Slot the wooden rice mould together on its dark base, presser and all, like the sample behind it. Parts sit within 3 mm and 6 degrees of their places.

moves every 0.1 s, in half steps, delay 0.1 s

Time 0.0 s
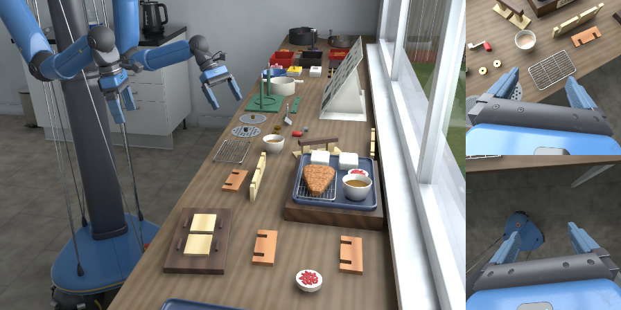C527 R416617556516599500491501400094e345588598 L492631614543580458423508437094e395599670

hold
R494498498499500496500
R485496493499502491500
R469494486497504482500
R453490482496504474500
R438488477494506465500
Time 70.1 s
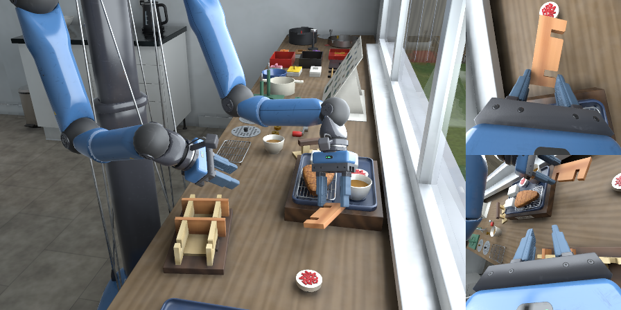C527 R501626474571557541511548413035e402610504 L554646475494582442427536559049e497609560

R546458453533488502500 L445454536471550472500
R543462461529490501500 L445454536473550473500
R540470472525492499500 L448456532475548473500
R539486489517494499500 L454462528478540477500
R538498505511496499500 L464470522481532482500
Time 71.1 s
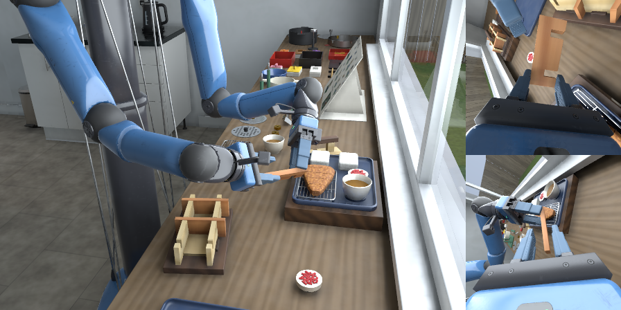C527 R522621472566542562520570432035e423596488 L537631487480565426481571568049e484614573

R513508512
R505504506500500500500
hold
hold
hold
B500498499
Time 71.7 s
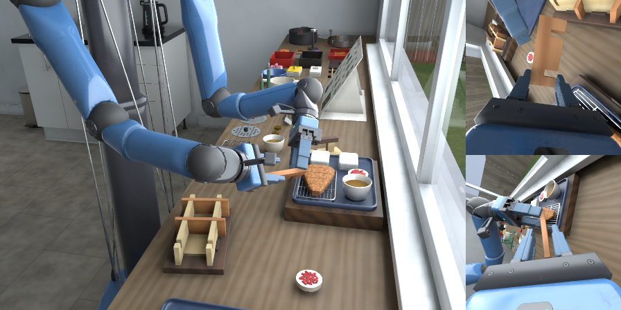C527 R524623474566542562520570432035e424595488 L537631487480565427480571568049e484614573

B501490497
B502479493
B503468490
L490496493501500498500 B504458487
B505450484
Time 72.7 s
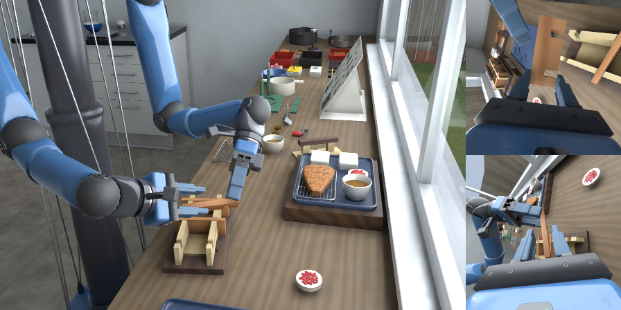C527 R474623437572543555512570430035e376595462 L488631448473565429488571569049e445614539

B505439480
B505443481
B505449483
B504456486
B503465489
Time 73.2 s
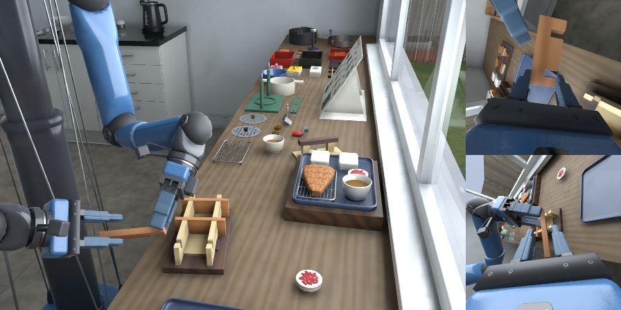C527 R438623415576542550508570429035e343595447 L454631425468565431493571570049e417614520

B502475492
B501485495
hold
hold
R514504509 B500500500
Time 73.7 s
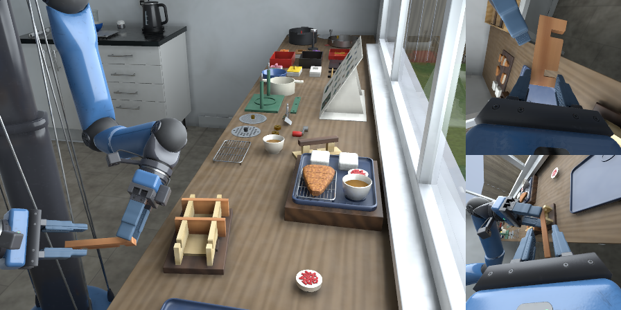C527 R430623411576542549506570429035e335595444 L446631421467565432494571570049e411614516

R519510512
R521514515500498500500
R522514517500498500472
R519512514
R515508511
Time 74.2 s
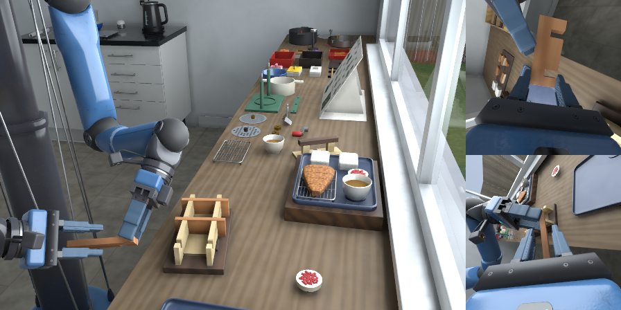C527 R436626415576543550507570429025e338594445 L445631421467565432494571570049e410614515

hold
R503500503
hold
hold
hold
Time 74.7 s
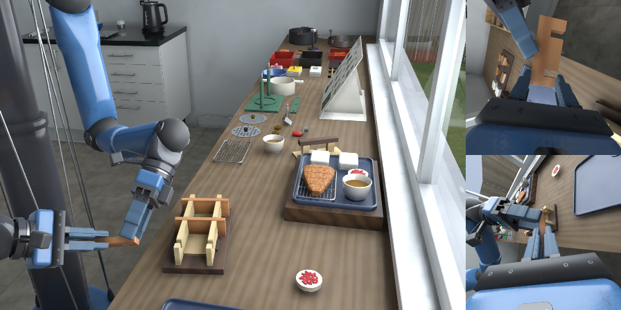C527 R437627415576543549507570429011e339594445 L446631421467565431494571570049e410614516

hold
hold
L500500500500500500524
hold
hold
hold
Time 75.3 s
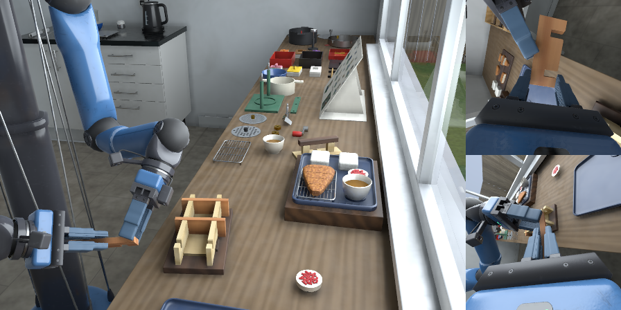C527 R437627415576543549507570429011e339594445 L446631421467565432494571570054e410614516

R500500500
hold
L499498502
R498498499 L502492507
R496498499 L508486515
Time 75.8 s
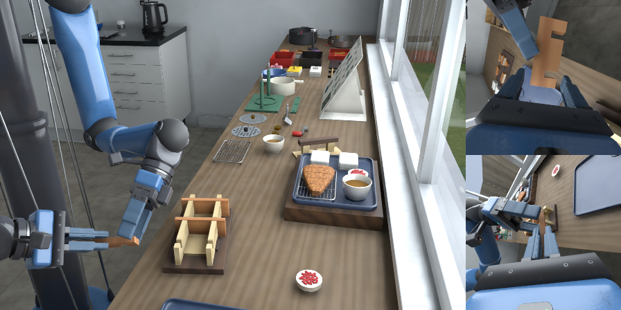C527 R437627415576543549507570429011e339594445 L446631421467565432494571570073e410614516

R493496496 L516482530498496501500
R491494495 L526478544497490503473
R494494498498500499500 L537480557494482506500
R499496502496502501500 L550486570491472510500
R508500509492502500500 L557494580487464515500
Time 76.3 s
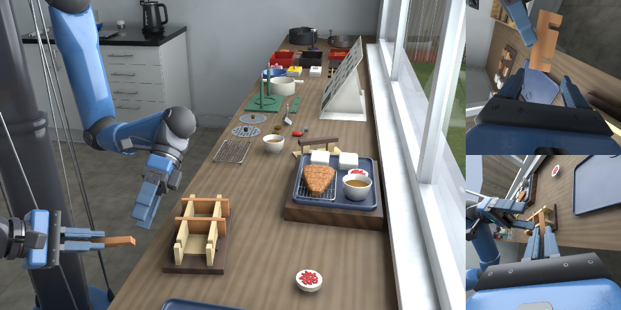C527 R436626414576543549507570428011e338595446 L453626433472561426484573566060e407615521

R516502515490502499500 L562502584487458517500
R523504522487502500500 L566506585487454517500
R528506525485504500500 L570506586485454516500
R530506526484504499500 L570508586485454516500
R529506528484502499500 L570508586487452517500
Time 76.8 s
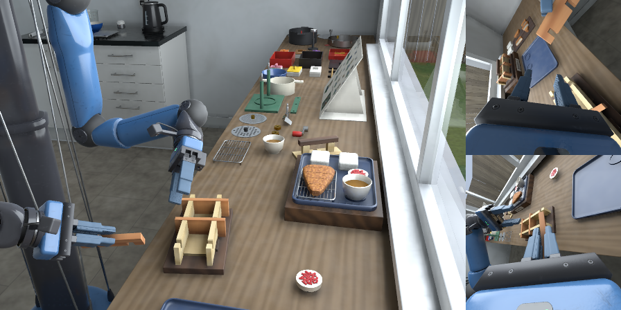C527 R441627420577548541505561421011e339598451 L471627456497547412449575542046e396615526

R529508528485502500500 L569510588487452517500
R530508526485504500500 L571510591485454516500
R530506526484504499500 L571508591485454516500
R530506526484504499500 L571510591487454517500
R530506526484504499500 L572510593487452517500
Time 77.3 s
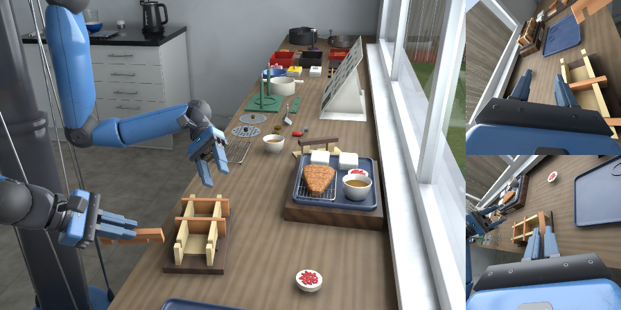C527 R450629427578554531502548412011e340599458 L491629481530537412427568504046e394615524

R528506525484504499500 L572510593485452516500
R528506525485504500500 L569510594485454516500
R530506526485502500500 L569510594486454519500
R530506526483502501500 L571510597486452519500
R530506526483504501500 L571512597487452517500
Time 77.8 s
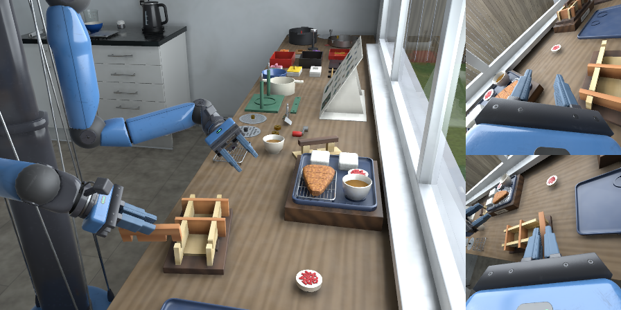C527 R458631434579558520500534406011e343600463 L510632507560533427424553461046e400615524

R530506526484504499500 L569512596487452517500
R530506526485504500500 L568512598487452517500
R528504525485504500500 L566512598485454516500
R528504525484502499500 L566512600485452516500
R530506526484502499500 L566512600486452519500
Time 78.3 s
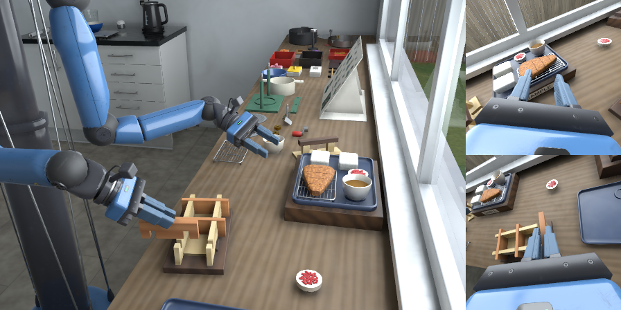C527 R466633441580560508496519402011e347599468 L528635534581536454443533425046e409615528

R530506526485504500500 L566512600486454519500
R528506525485504500500 L566514600487452517500
R526506525485502500500 L564514599487452517500
R521506519487502500500 L562512598487454517500
R516508515490502499500 L560512598487452517500
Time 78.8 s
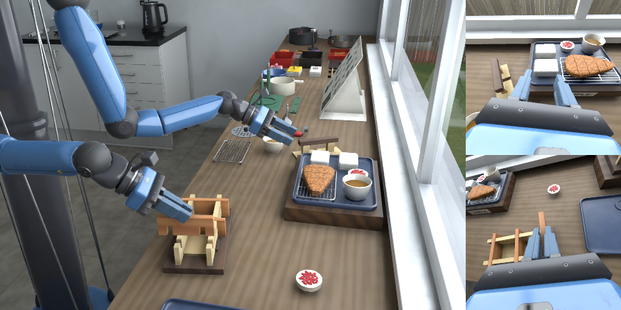C527 R474635448580560498494504400011e351597473 L546639561588546486477514404046e424611536

R510510509494502500500 L559514595487454517500
R505510506 L557514588487456517500
R501510502 L551514574490464514500
R500510500 L542516555493474510500
R499508498 L531516535496482507500
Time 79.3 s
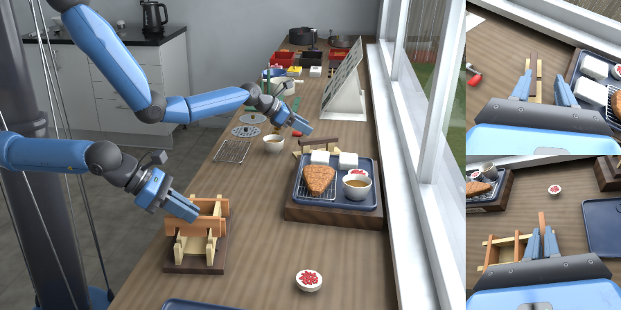C527 R477638450579560494493500400011e353596474 L561644585581558512514501401046e443603544

R498508499 L522514517499490504500
R498506499 L513510506
R500504500 L506506500
L502502499500500500500
L500500500
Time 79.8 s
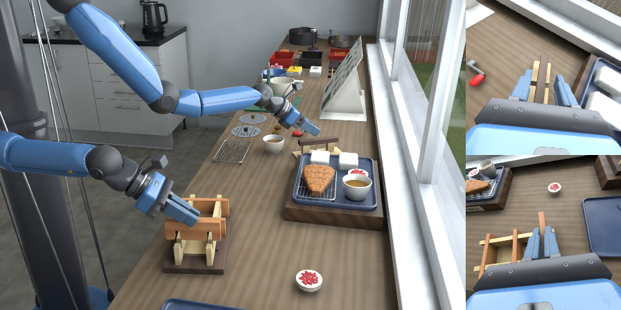C527 R477640450579560494493501400011e353596474 L565647589578560516520500402046e447599546

hold
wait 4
R498500499498500499500
R498504501
R499506502
R500508500
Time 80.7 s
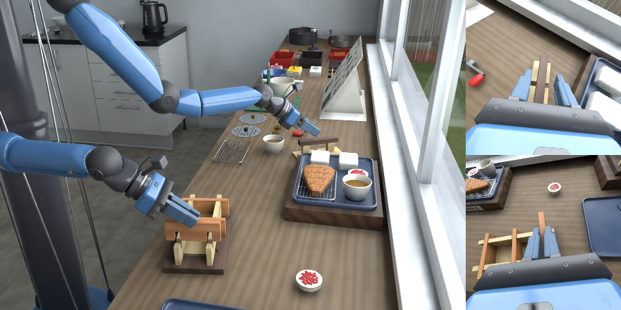C527 R476641450580560494493500400011e353596474 L565647589578560516520500402046e447599546

R500510500
R498510499
R500508500
R500510500
R499510502
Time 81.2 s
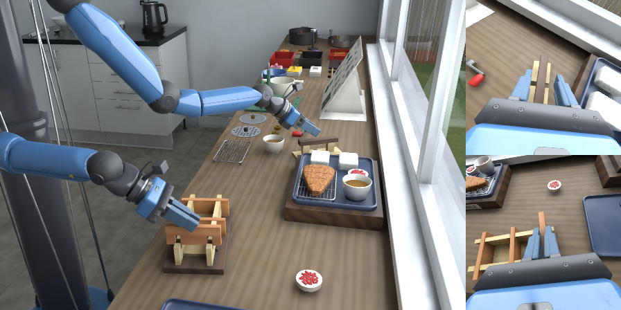C527 R477643450580560494493500400011e353596474 L565647589578560516520500402046e447599546

R498510501
R498510499
R500512500
R500510500
R500508500
